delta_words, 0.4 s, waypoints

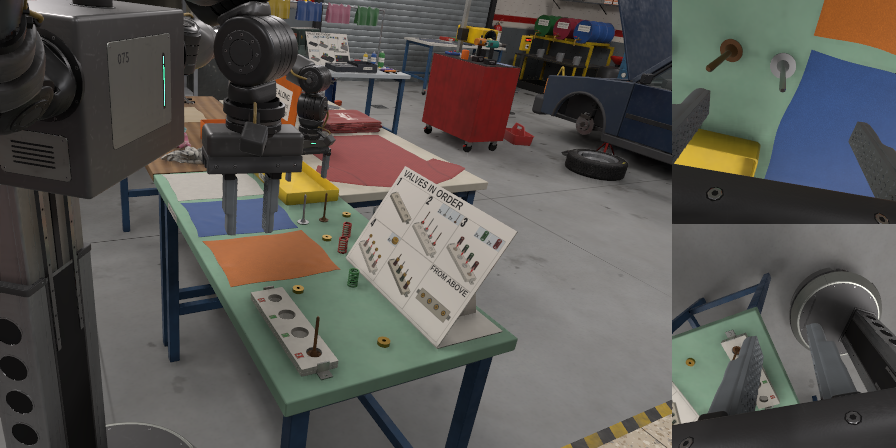R -78 285 612, 0 100 0, -93 0 -36, 36. L -31 540 1536, 0 100 0, -86 0 -50, 110. Base. Camera 697, 4 41 91, 99 -11 0

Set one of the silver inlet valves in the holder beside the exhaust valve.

R right 0 L right 1 down 13 close 44 B500500500
